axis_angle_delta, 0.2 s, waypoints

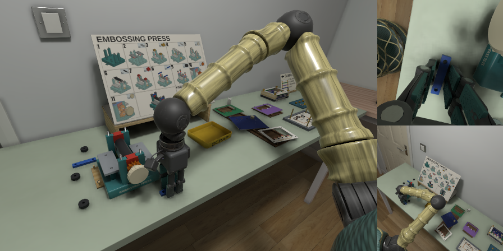R 553 -178 20, 0 0 -100, 79 -62 0, 25. Base. Camera 395 201 458, 25 -83 -49, -95 -31 5

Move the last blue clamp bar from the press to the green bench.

position: 0.0 0.0 0.2; rotation: 0.97 -0.24 0.05 0.1
base: 0.0 0.0 0.0
